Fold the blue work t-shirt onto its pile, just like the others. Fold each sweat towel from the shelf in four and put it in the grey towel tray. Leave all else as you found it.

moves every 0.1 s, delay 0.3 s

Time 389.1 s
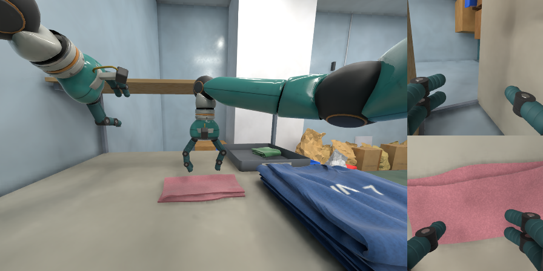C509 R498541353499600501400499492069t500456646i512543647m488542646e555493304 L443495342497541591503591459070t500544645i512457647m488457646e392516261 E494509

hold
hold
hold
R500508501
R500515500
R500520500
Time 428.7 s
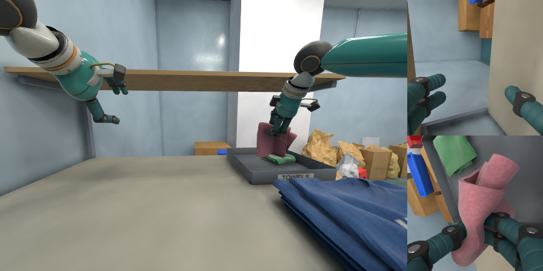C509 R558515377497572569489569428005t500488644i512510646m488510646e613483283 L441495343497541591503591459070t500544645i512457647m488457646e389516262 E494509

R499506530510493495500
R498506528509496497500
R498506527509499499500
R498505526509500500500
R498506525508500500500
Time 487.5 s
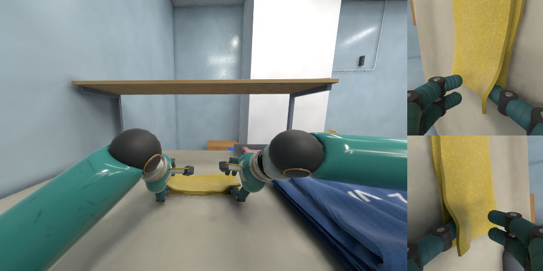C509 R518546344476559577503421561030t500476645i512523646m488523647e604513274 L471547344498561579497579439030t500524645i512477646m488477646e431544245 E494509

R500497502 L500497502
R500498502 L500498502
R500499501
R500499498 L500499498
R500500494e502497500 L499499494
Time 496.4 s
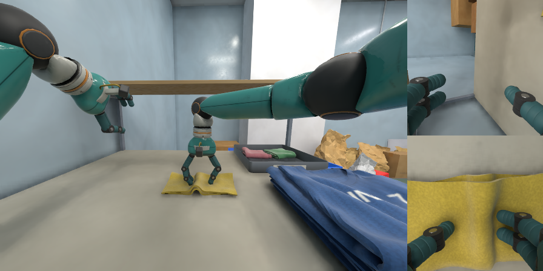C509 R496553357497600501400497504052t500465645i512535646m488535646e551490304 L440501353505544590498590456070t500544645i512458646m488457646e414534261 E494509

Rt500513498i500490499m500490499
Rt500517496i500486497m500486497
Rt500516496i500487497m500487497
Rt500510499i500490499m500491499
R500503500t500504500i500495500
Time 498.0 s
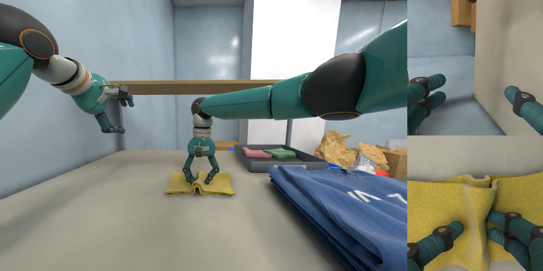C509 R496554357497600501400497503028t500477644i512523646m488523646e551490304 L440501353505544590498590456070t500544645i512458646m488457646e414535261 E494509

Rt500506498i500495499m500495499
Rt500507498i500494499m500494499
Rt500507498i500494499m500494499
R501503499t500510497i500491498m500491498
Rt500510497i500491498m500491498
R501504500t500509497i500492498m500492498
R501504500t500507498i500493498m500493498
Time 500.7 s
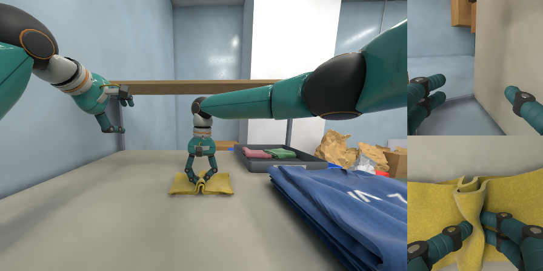C509 R496553356498600501400498503006t500489643i512512645m488512645e552490304 L440501353505544590498590456070t500544645i512458646m488457646e414534261 E494509

R500482500499500499500
R500481500
R500481500
R501481500501498499500
R501482500502495499500
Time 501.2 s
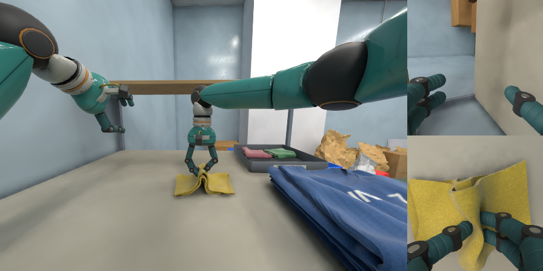C509 R496544356498600500400498504005t500489643i512512645m488512645e552485305 L440501353505544590498590456070t500544645i512458646m488457646e414534261 E494509

R501482500502492499500
R502482500503490499500
R503482500503489499500
R504482501503489498500
R505482502504488498500
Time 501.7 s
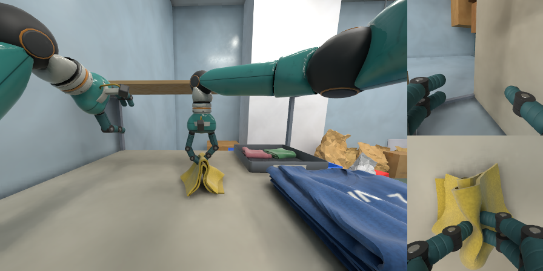C509 R497533356500600504400500493005t500489643i512511645m488512645e554480305 L440501353505544590498590456070t500544645i512458646m488457646e414534261 E494509

R506483502504488499500
R506486501504488499500
R506488502504488498500
R506490502504488497500e509491500
R506492502504488497500e509491500
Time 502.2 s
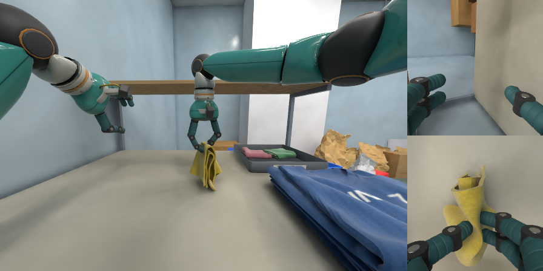C509 R500523357501599512405505469005t500489643i512511645m488512645e559476306 L440501353505544590498590456070t500544645i512458646m488457646e414534261 E494509

R506493502504488497500
R507493502504489496500
R508494502505489496500
R508494503505489496500
R508494503505489496500
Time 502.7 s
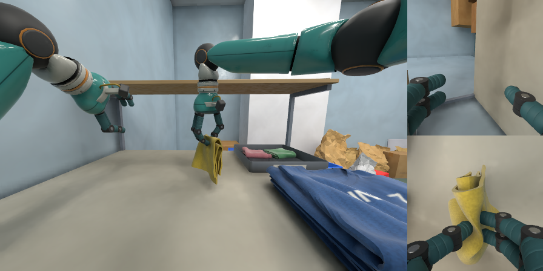C509 R503519359504598519413513452005t500489643i512511645m488512645e563472306 L440501353505544590498590456070t500544645i512458646m488457646e414534261 E494509

R508494503504488496500
R510495504504488496500
R510496504505489497500
R511496504505489497500
R511496504505489496500
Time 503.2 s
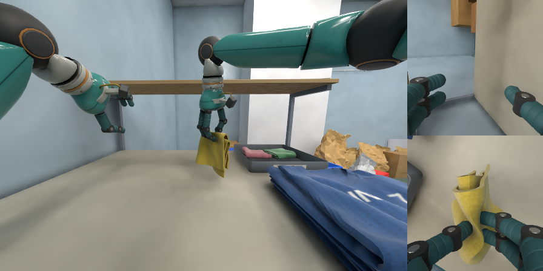C509 R508516361506596529427524436005t500489643i512511645m488512645e569470305 L440501353505544590498590456070t500544645i512458646m488457646e414534261 E494509

R512497505505489496500
R513497505505489496500
R513497506504489496500
R513497506504488496500
R514498506505488496500
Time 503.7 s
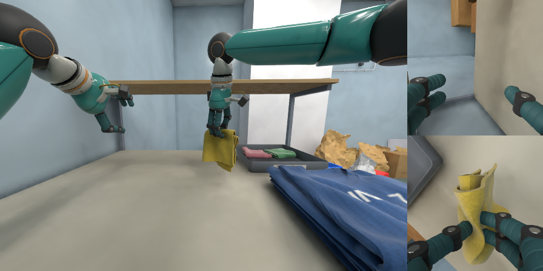C509 R515514364505592540445536424005t500489643i512511645m488511645e576469304 L440501353505544590498590456070t500544645i512458646m488457646e414534261 E494509

R516498507505489496500
R517498508505491496500
R519499508506492495500
R522499510507493495500
R525499513506494495500
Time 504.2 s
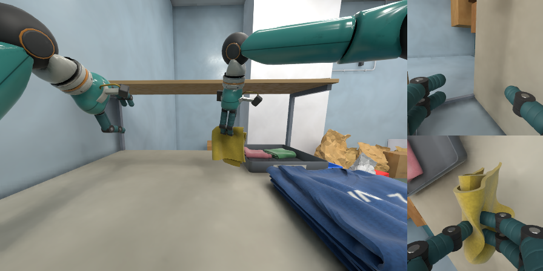C509 R523513368503588548464546419005t500489643i512511645m488511645e585468301 L440501353505544590498590456070t500544645i512458646m488457646e414534261 E494509

R528499515506494495500t500510496
R530499516506494495500e520496490
R532499516507494495500m500492498
R533498517507494496500i500492498
R533500517506493495500
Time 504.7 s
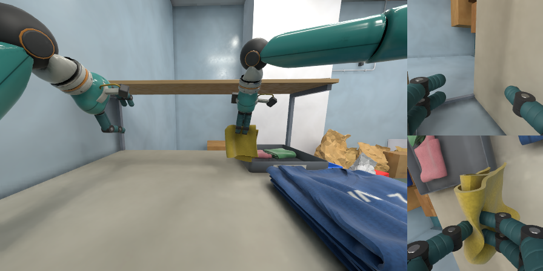C509 R536512374505582557477557421005t500489643i512511645m488511645e595468297 L440501353505544590498590456070t500544645i512458646m488457646e414534261 E494509

R533499518506493495500m500492497
R533500518507494495500t500511495i500492497m500492497
R533499517507495495500
R532500515506497496500
R530500515505499498500
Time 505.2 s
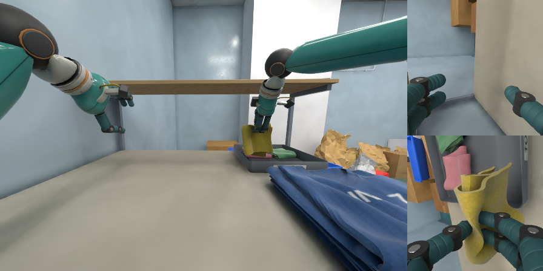C509 R554512384504574567492568427004t500489644i512510645m488510645e604468291 L440501353505544590498590456070t500544645i512458646m488457646e414534261 E494509

R530502515505500498500
R530502515506501498500
R530504514505501499500m500492497
R530504514505501499500t500512495
R530505514505502498500
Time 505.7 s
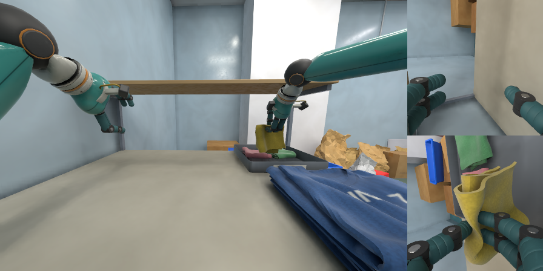C509 R572512393507566575497575434004t500489644i512510645m488510645e610469287 L440501353505544590498590456070t500544645i512458646m488457646e414534261 E494509

R529506514505502498500i500492497
R526505513505501499500
R525505513505501499500
R523505513505501499500
R520506512504501499500m500492497
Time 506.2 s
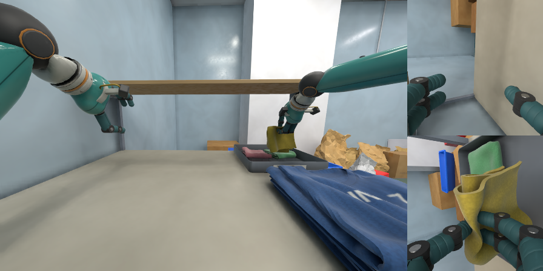C509 R586515400510560580498580440004t500489644i512510645m488510645e612472285 L440501353505544590498590456070t500544645i512458646m488457646e414534261 E494509

R518507511504500499500
R516507511504500499500
R515508510504500500500
R513508509504500500500
R511508508504500500500i500492497
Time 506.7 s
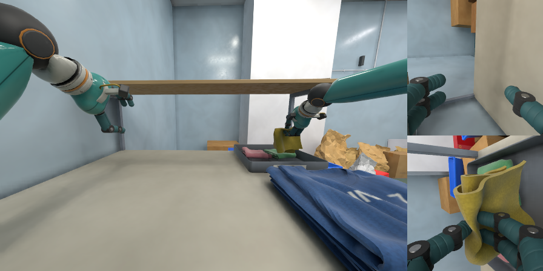C509 R598518408511553584498585447004t500489644i512510645m488510645e611476286 L440501353505544590498590456070t500544645i512458646m488457646e414534261 E494509

R510506508503500500500
R509506507503500499500t500513494
R507505505m500492497
R504503503501500500500
R502500501
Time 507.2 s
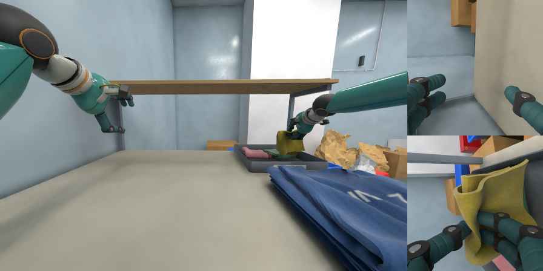C509 R603522412511548587499588452004t500488645i512510645m488510645e608480288 L440501353505544590498590456070t500544645i512458646m488457646e414534261 E494509

hold
hold
hold
hold
hold
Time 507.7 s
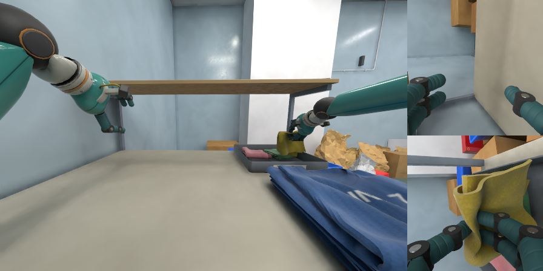C509 R604523412511547587499588453004t500489645i512510645m488510645e608481288 L440501353505544590498590456070t500544645i512458646m488457646e414534261 E494509

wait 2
R500499503
R500498505501500500500
R499498505
R499499505
R500498506
R500498506501500501500
R500499506
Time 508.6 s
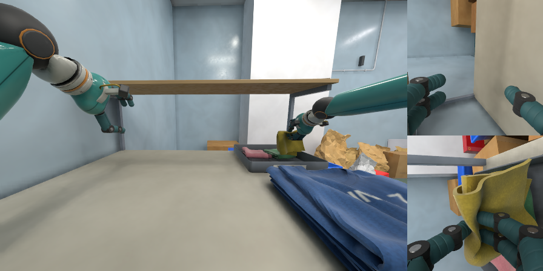C509 R604522414511546588499588453004t500489645i512510645m488510645e606481290 L440501353505544590498590456070t500544645i512458646m488457646e414534261 E494509

R500500505
R500499505501499500500
R500501505
R500503505
R500504504i500492497
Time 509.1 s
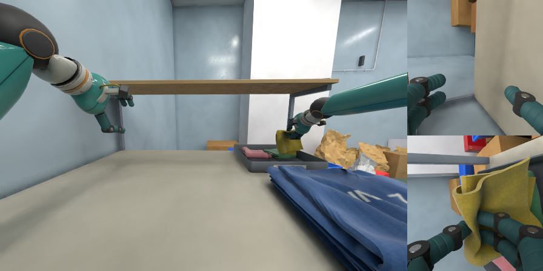C509 R604521417511546588498589454004t500489645i512510645m488510645e602481292 L440501353505544590498590456070t500544645i512458646m488457646e414534261 E494509

R500504504
R500504503
R501505501
R501506500
R500506501
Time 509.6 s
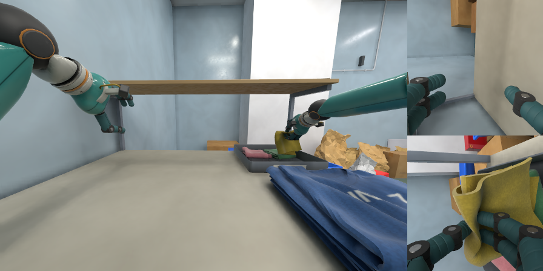C509 R604523420510545589498589455004t500489645i512510645m488510645e599483294 L440501353505544590498590456070t500544645i512458646m488457646e414534261 E494509

R500506501
R500506500499500500500
R500505498
R500504497499500500500
R500504497498500500500
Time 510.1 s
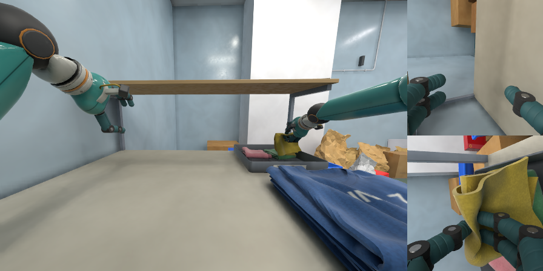C509 R604527420510546588498589454004t500489645i512510645m488510645e597485295 L440501353505544590498590456070t500544645i512458646m488457646e414534261 E494509

R500504497
R500504497499500500500
R501505496498500500500
R500504496
R499504496498500500500
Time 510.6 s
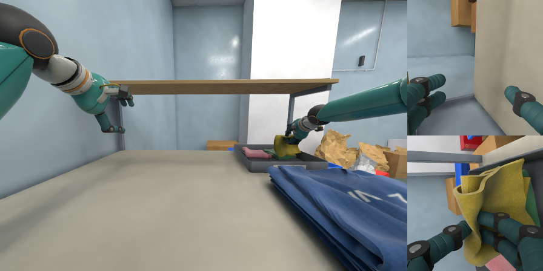C509 R604529418510548587498588452004t500489645i512510645m488510645e598485294 L440501353505544590498590456070t500544645i512458646m488457646e414534261 E494509

R499504496
R499503496498500500500
R500503495498500500500
R500502495498500500500
R500503495498500500500
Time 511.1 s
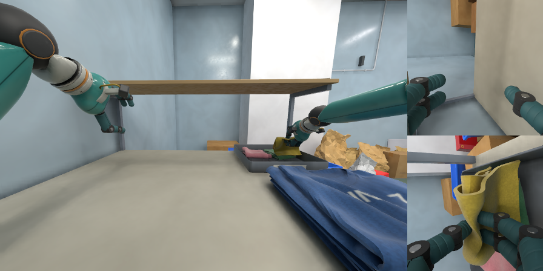C509 R604531416510551586498586449004t500489645i512510645m488510645e600485293 L440501353505544590498590456070t500544645i512458646m488457646e414534261 E494509

R500504496498500501500
R500504496497500500500
R500503495497500500500
R499502495498500500500e504494498
R500502495498500500500m500491497
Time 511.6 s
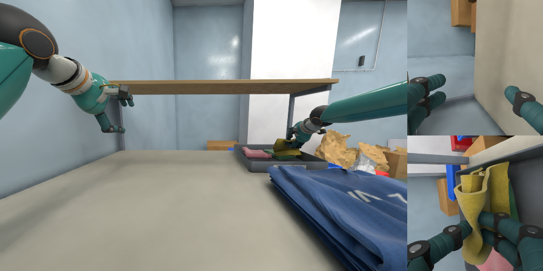C509 R604533414510554584497584446004t500489644i512510645m488510645e602484292 L440501353505544590498590456070t500544645i512458646m488457646e414534261 E494509

R499502495498500500500
R500503495498500500500
R500503495497500500500i500491497
R500502495497500500500
R499502495498500500500
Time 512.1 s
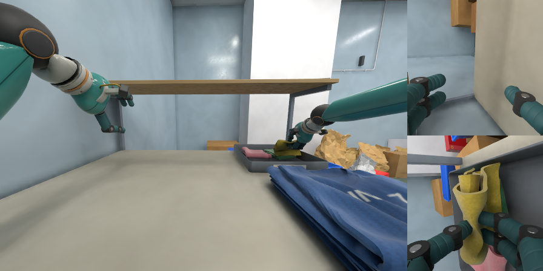C509 R602532408509558581498582442004t500489644i512510645m488510645e603480288 L439498349504544590498590456070t500544645i512458646m488457646e414532257 E494509

R500503495498500500500
R500503495497500501500t500513494
R500503495
R499503496498499500500
R500503496497500500500
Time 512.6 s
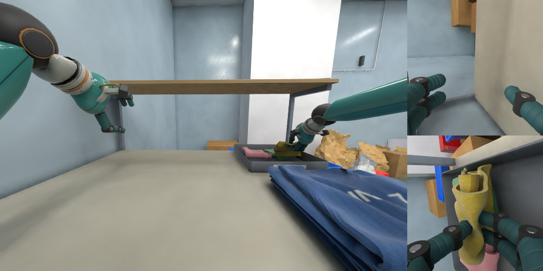C509 R602534405509562578497579438004t500489644i512510646m488510646e605479287 L439499349504544590498590456070t500544645i512458646m488457646e414532257 E494509

R500502496497500500500
R499502495498500500500
R500503495498500500500
R500504495497500500500
R499503495497500500500
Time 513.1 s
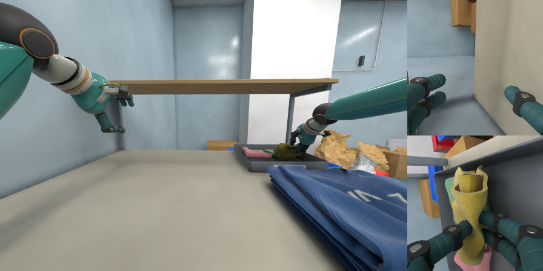C509 R602535403509565576497576435004t500489644i512510646m488510646e606478286 L439499349504544590498590456070t500544645i512458646m488457646e414532257 E494509

R499502496497500500500
R500503496497500500500
R500503496497500500500
R500503495497500500500
R500503495
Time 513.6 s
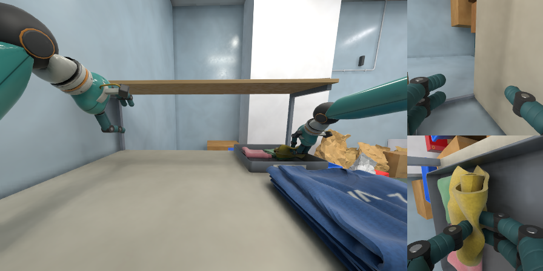C509 R602537400509569572497573431004t500489644i512510646m488510646e606478286 L439499349504544590498590456070t500544645i512458646m488457646e414532257 E494509

R500504496498500500500m500490496
R500504496497500500500
R499503496497500501500
R499503496497499500500
R500504496497499500500
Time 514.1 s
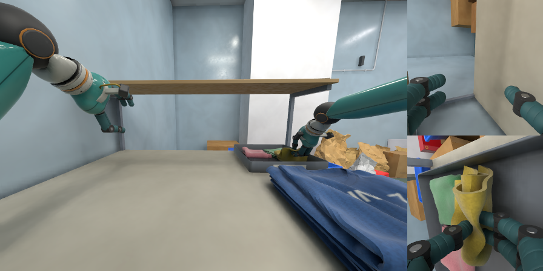C509 R602539398509572569497569428004t500489644i512510646m488510646e607477286 L439499349504544590498590456070t500544645i512458646m488457646e414532257 E494509

R500503496497500500500
R500503496496500500500i500490496
R500503496497500500500
R499504497497500500500
R500504497
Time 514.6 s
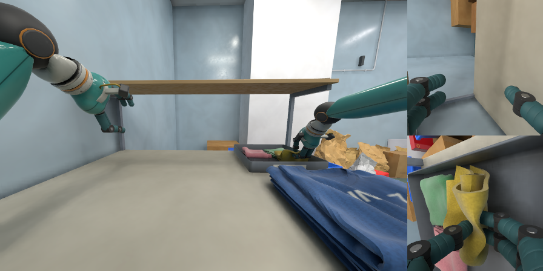C509 R602541396508576565497565424004t500489644i512510646m488510646e607477286 L439499349504544590498590456070t500544645i512458646m488457646e414532257 E494509

R500502498498500500500
hold
hold
hold
hold
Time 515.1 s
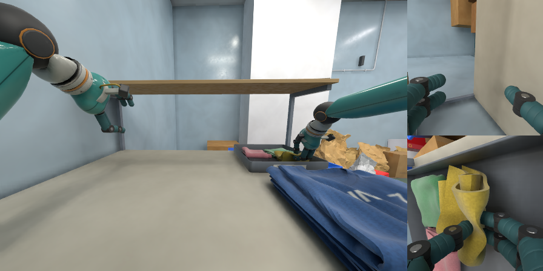C509 R602542394508579561497562421004t500490644i512510646m488510646e607477286 L439499349504544590498590456070t500544645i512458646m488457646e414532257 E494509

Rt500512495i500491496m500491496
Rt500503498i500498498m500498498
Rt500491500i500509500m500509500
Rt500484501i500515500m500515500
Rt500483502i500515501m500515501
Rt500490501i500509501m500509501
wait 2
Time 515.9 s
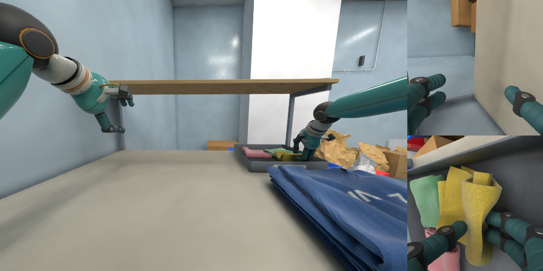C509 R602542394508579561497562421030t500476645i512523646m488523646e606477286 L439499349504544590498590456070t500544645i512458646m488457646e414532257 E494509

hold
R500500501t500501500
R500499502
R500498502
R499497503
R499497503
R500497504
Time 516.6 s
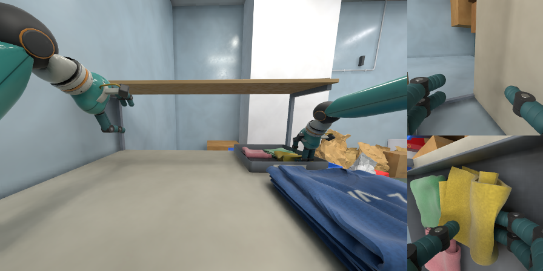C509 R602542395508579561497562421036t500473645i512526647m488526647e606478286 L439499349504544590498590456070t500544645i512458646m488457646e414532257 E494509

R501498504
R500498503
R500498502
R500498501
R500499498
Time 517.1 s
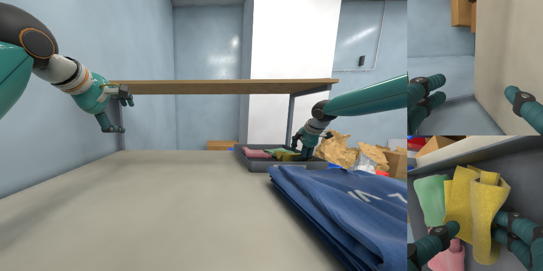C509 R602540396508579561497561421036t500473645i512526647m488526647e604478288 L439499349504544590498590456070t500544645i512458646m488457646e414532257 E494509

R500499495
R500499492
R500497490
R499495489
R500492488
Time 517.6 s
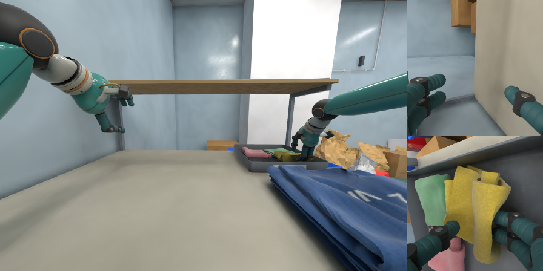C509 R602540395508579561497562421036t500473645i512526647m488526647e606477286 L439499349504544590498590456070t500544645i512458646m488457646e414532257 E494509

R500490487
R499488488
R499485489500500501500
R500482490
R500479491
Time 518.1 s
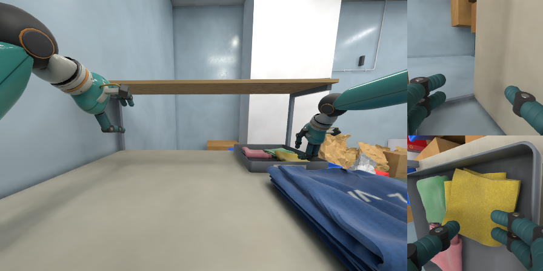C509 R601534388508579561497562421036t500473645i512526647m488526647e613472281 L439499349504544590498590456070t500544645i512458646m488457646e414532257 E494509

R499478493
R499477495e504486495
R500478497
R500482498
R500487499
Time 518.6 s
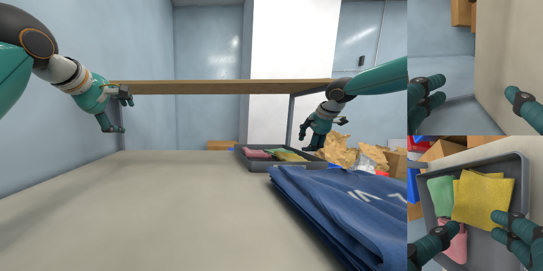C509 R601524384508578561496562422036t500473645i512526647m488526647e617466277 L439499349504544590498590456070t500544645i512458646m488457646e414532257 E494509

R500493500
hold
hold
R498499498501501502500t500498500i500501500m500501500 L502499500t500501500i500498500m500499500
R496497497501503503500t500490500i500510500m500509500 L503498501t500505500i500494500m500495500
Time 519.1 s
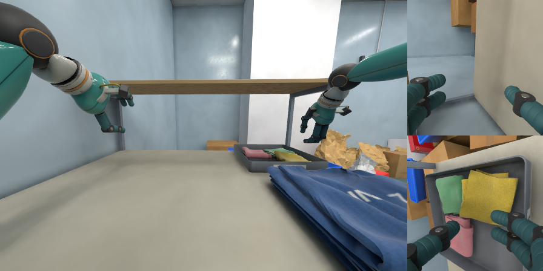C509 R601518383508579561496562421036t500473645i512526647m488526647e618463276 L439498349504544590498590456070t500544645i512458646m488457646e414532258 E494509

R495496496502504504500t500482500i500518500m500518500 L504498501501500500500
R494495496502505506500t500481500i500520500m500520500 L505498501
R493495495502505507500 L506497501501499499500
R492495495503506507500t500493500 L506496502
R492494495503507508500 L507496502501500500500
R490492494503507509500 L508495502
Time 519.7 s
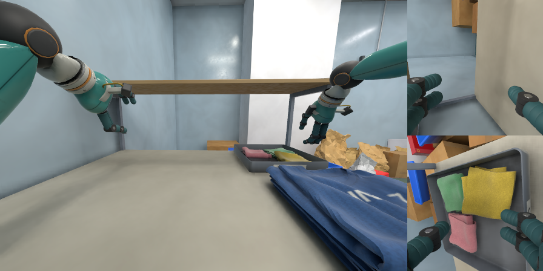C509 R599516382506577563486563424071t500455646i512544647m488544647e619462273 L441497350504543590498590457079t500548645i512452646m488453647e415532259 E494509

R489491493504507510500 L508495502502500500500
R489492493504508511500 L509495503
R488491493504509512500 L510494503501499500500
R487490493504510512500 L511494503502499500500
R487490493505510512500 L511494503
